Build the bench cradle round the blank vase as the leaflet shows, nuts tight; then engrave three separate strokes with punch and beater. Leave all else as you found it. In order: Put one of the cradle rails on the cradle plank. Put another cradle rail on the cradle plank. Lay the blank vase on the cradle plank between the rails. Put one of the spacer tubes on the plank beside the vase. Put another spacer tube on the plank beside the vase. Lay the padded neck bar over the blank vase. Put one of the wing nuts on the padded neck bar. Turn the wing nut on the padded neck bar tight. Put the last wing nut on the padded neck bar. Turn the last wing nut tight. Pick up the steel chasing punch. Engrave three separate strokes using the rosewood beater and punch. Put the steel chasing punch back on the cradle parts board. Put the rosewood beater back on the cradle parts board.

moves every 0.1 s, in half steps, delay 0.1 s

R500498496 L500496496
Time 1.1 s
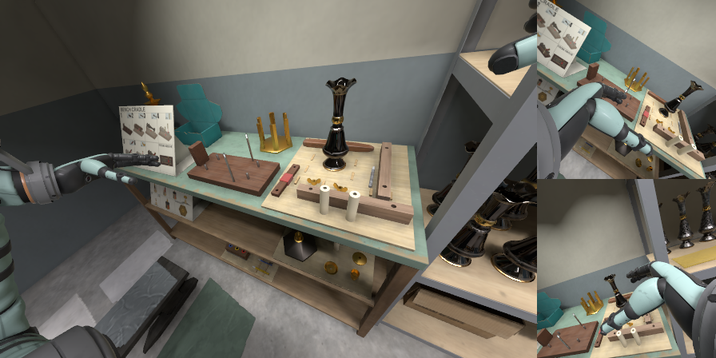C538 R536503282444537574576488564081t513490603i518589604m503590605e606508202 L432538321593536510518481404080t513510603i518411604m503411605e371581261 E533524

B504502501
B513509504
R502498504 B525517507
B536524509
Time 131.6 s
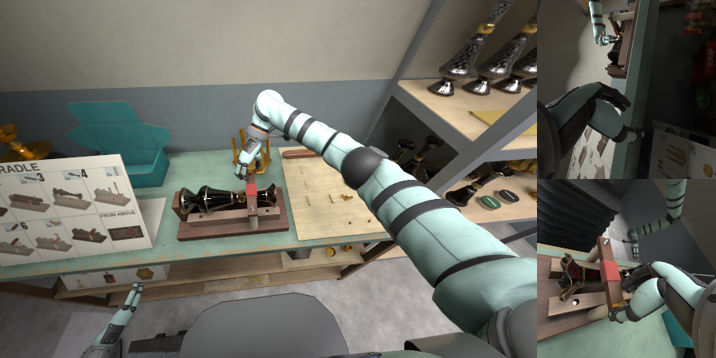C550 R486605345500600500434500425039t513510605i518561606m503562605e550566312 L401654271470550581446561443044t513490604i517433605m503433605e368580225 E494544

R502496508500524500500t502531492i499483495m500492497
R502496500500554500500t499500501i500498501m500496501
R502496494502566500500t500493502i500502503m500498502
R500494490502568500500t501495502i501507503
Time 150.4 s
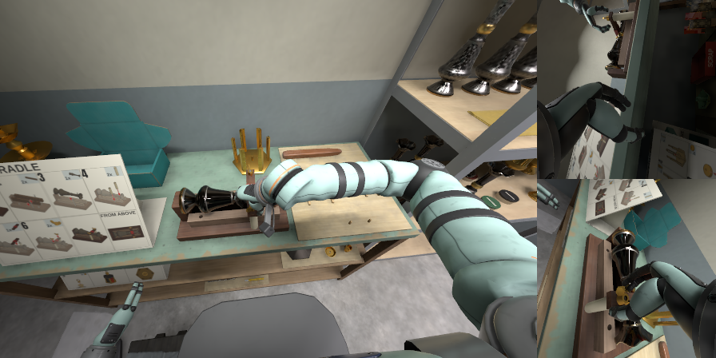C550 R488605313503600508416499555042t513512604i517566605m503567605e579570307 L401655271471550581446561443044t513490604i517433605m503433605e368580225 E494544

R513494513486494507500
R525492533494488502500
R518492545498484500500
R496494548500482500500
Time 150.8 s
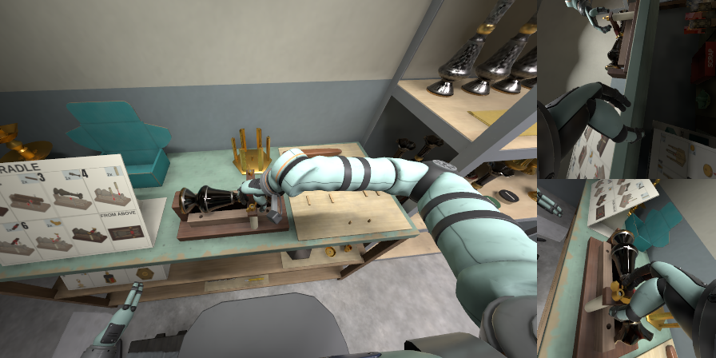C550 R490605317500600500414500551042t513512604i517566605m503567605e584569305 L401655271471550581446561443044t513490604i517433605m503433605e368580225 E494544

R472496537502482500500
R457496518502482500500
R462496494500482502500
R479498473500482502500
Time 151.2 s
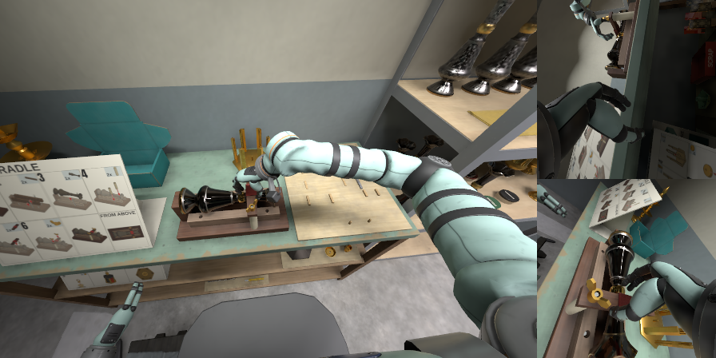C550 R485605325500600500407500538042t513512604i517566605m503567605e579568307 L400655271471550581446561443044t513490604i517433605m503433605e368580225 E494544

R495498472502488500500
R501496486
R502498496500498500500
R502498498t501499500
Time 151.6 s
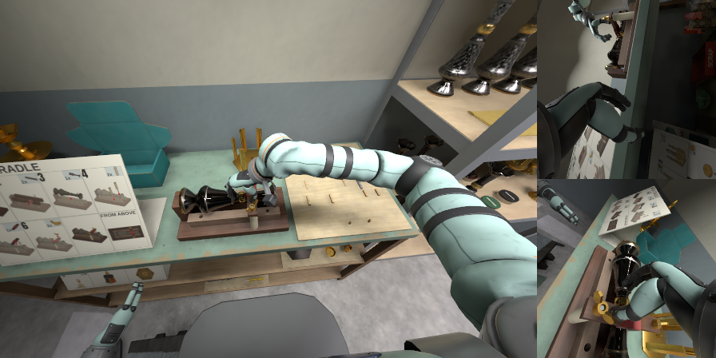C550 R482604321500600500404500530041t512513604i517566605m503567605e577568308 L401655271471550581446561443044t513490604i517433605m503433605e368580225 E494544

hold
R514496491500498502500t501498501
R533496483500490502500
R532496465500486500500t501497501
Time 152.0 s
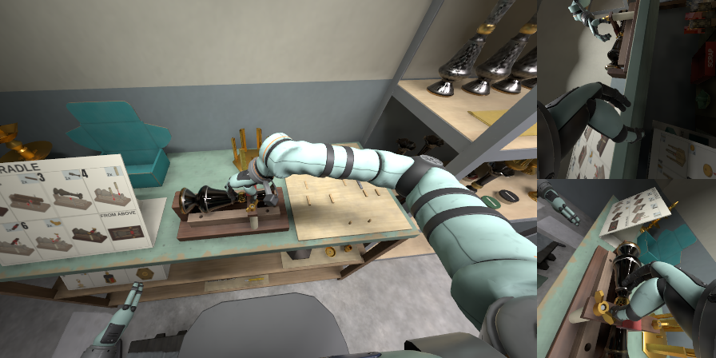C550 R483604320500600500404500528040t512514604i517566605m503567605e578568308 L401655271471550581446561443044t513490604i517433605m503433605e368580225 E494544

R517496443500484500500
R488498444500482500500t502497500
R452498464498482500500
R444498498498482500500t503500499
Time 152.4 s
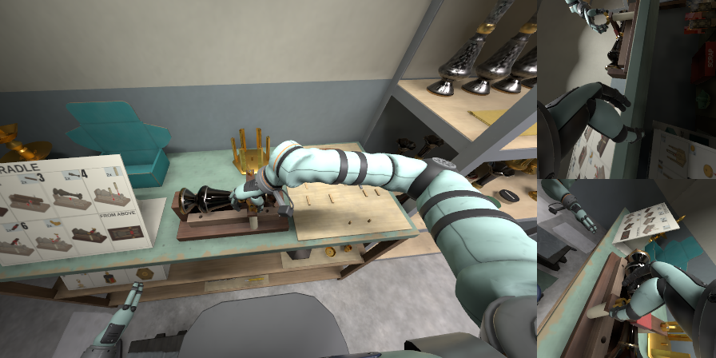C550 R485604311499600500401499516044t511510605i517566605m503567605e581569306 L400654271470550581446561443044t513490604i517433605m503433605e367580225 E494544

R455498534500482500500e452506512
R490496550500484500500t501504499e480506503
R530496547500484502500t499505500e516502495
R555498522502482502500t497504500
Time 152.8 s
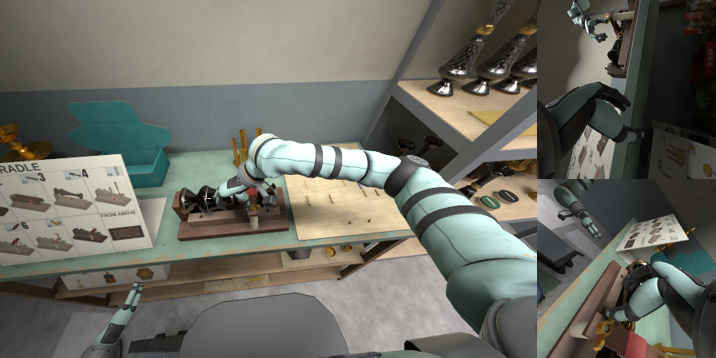C550 R477605316500600499400500502045t517509604i517566606m503567605e572570309 L401655271471550581446561443044t513490604i517433605m503433605e368580226 E494544

R563500485502482500500t495502500
R544500456500482500500t495499500
R509498436500482500500t498498500
R471498443500482500500t500497500
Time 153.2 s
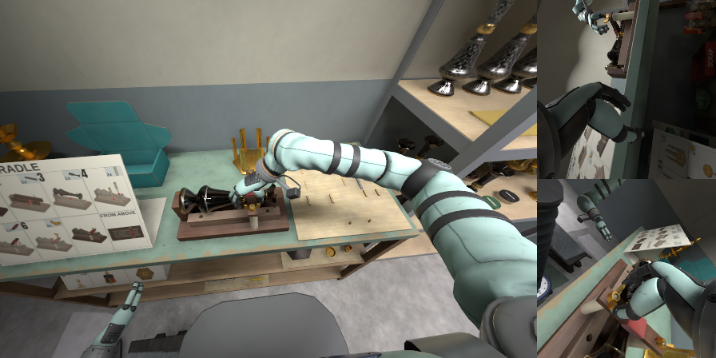C550 R487604315499600500401499489039t512515604i517566606m503567605e581570306 L401654271471550581446561443044t513490604i517433605m503433605e368580225 E494544

R445498470500482500500
R446498508498482500500t503500500
R466496542498484500500
R502496550500484500500t501503500
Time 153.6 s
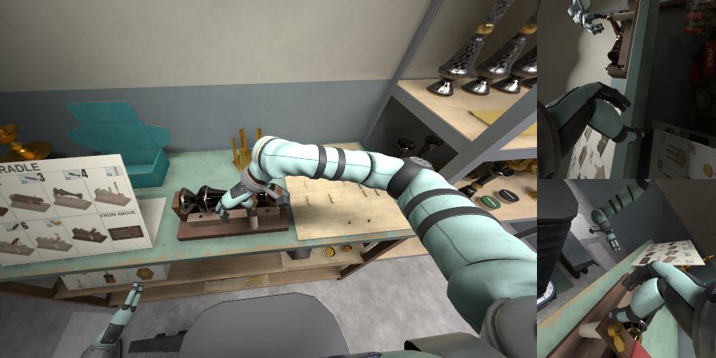C550 R478605309500600499403500475045t512509604i517566606m503567605e572570309 L400654271470550581446561443044t513490604i517433605m503433605e368580226 E494544

R540498542502482502500t498503500
R561500513502482502500
R563500473500482500500
R536498446500482500500t499498501
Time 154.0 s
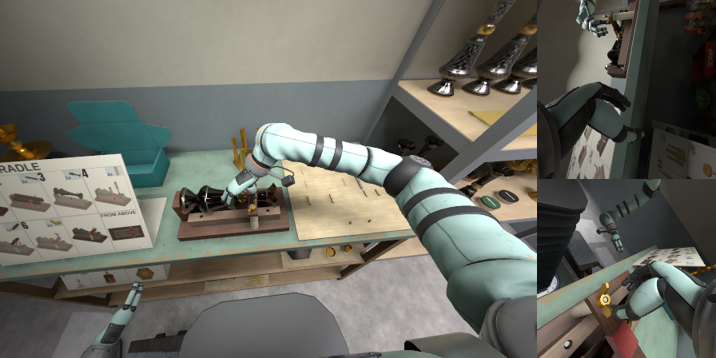C550 R484605317499600500407499462039t513515604i517566606m503567605e574570308 L401655271471550581446561443044t513490604i517433605m503433605e368580225 E494544

R497498436500484500500t500497501
R466498451500484498500t502498501
R445498482500482498500
R451498518500482500500t503503500
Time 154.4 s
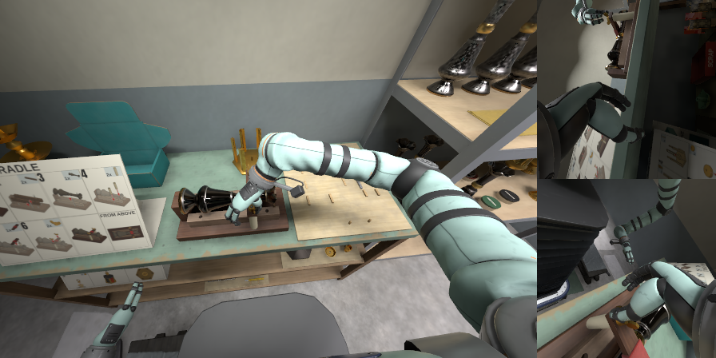C550 R484605306500600500413500451045t510509605i517566606m503567605e574570308 L400654271470550581446561443044t513490604i517433605m503433605e368580225 E494544

R476498547500482502500
R514496549500482502500t499504499
R550498536500484500500t497502499
R562500503500484500500t497499499
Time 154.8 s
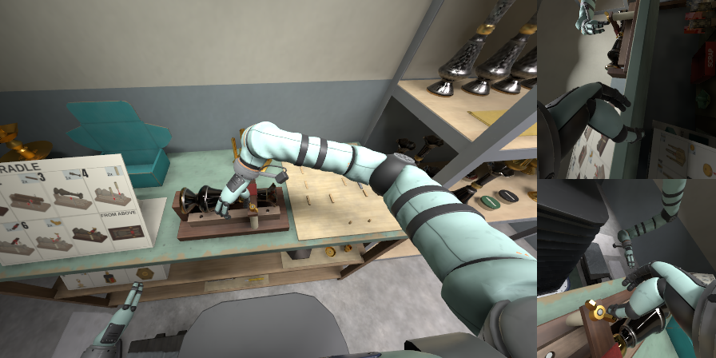C550 R479605313500600500421499439040t515514605i517566606m503567605e566569311 L401655271471550581446561443044t513490604i517433605m503433605e368580226 E494544

R557500465500482500500
R527498443500482500500t500497500
R489496436500482500500t502497500
R458496460500482500500e452510508
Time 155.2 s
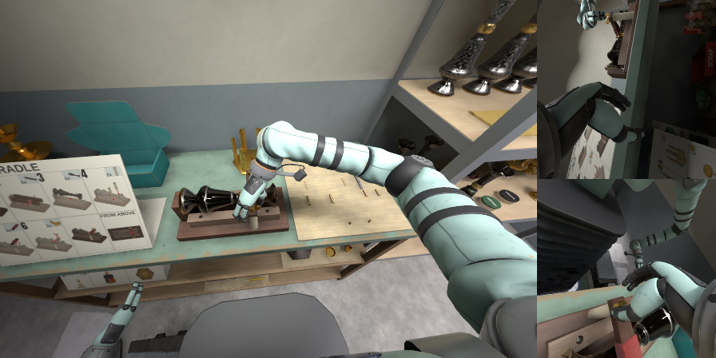C550 R489605308499600500430499429042t510512604i517566606m503567605e573569309 L400654271471550581446561443044t513490604i517433605m503433605e368580225 E494544

R444498496500482500500t503501501
R457498528500484500500t501503501
R488498553500484500500
R524498549500482500500t497502500
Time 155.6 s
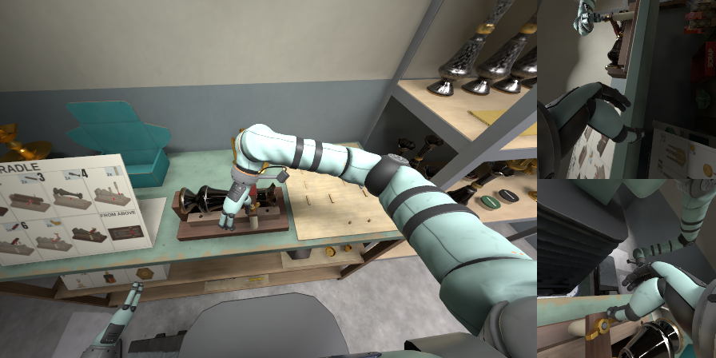C550 R480605307500600500440500420043t516511605i517566606m503567605e562570311 L401654271471550581446561443044t513490604i517433605m503433605e368580226 E494544

R557500525500482500500
R558498497502484502500t498498500
R539498470502486500500t500498500
R519498467500490500500t501498500
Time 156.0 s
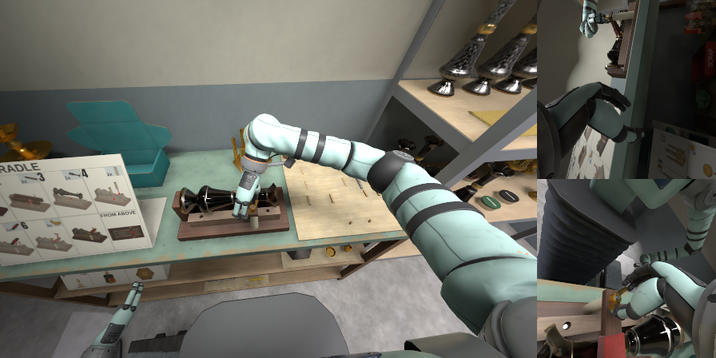C550 R488605313499600500451499413040t511514605i517566606m503567605e565568311 L401654271471550581446561443044t513490604i517433605m503433605e368580225 E494544

hold
Rt506502500
Rt508504500
Rt508501500i500499500
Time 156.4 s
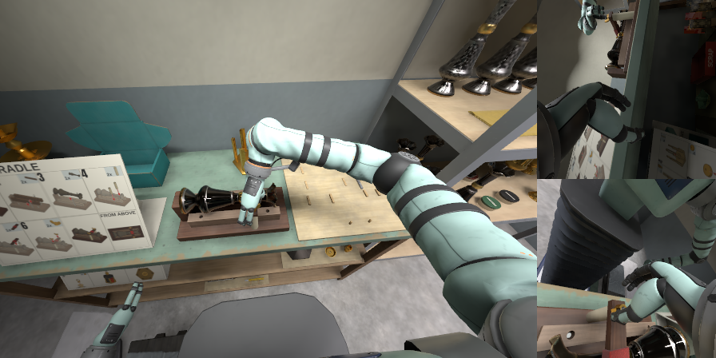C550 R490605309499600500455500410046t507508604i517566606m503567605e567568310 L401655271471550581446561443044t513490604i517433605m503433605e368580225 E494544

R504496502500500498500t506500500i500494500m500494500
R502496508500496498500t505500500i500489500m500488500
R501494514500494500500t503507500i500498500m500499500
R501494518500494500500t502519498i500493498m500497499
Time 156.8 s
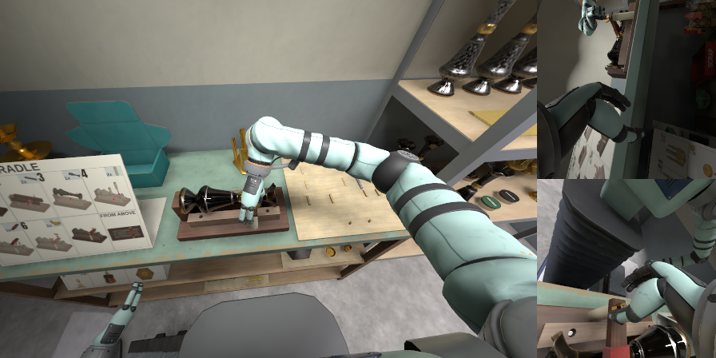C550 R490605310500600500457500410041t512508604i517561606m503562605e566567311 L401654271471550581446561443044t513490604i517433605m503433605e368580225 E494544

R501496512500512498500t502530494i500487496m501495498
R500498504500542498500t500500501i500497500m500497500
R502498498500562500500t500494502i500500502m500497501
R502496492502568502500t501502500i500502501m500501500
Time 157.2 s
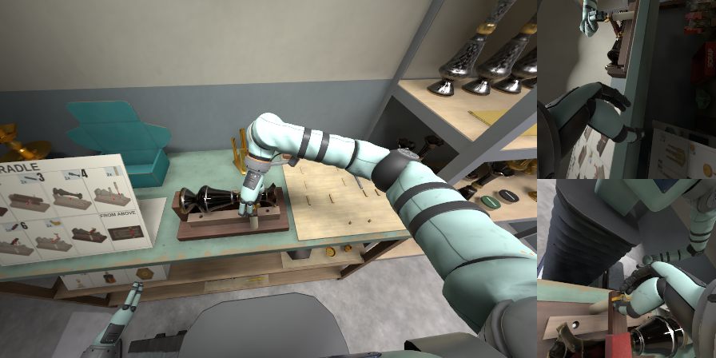C550 R490605313501600499446500416017t513524603i518551603m504557604e568567310 L401655271471550581446561443044t513490604i517433605m503433605e368580225 E494544

R502496492502568502500t502518495i500492497m500496498
R500498494500566502500t503523494i500489496m500495498
R500496492500566502500t505521494
R498496490500568500500t506518494i500494498m500492498e533504487
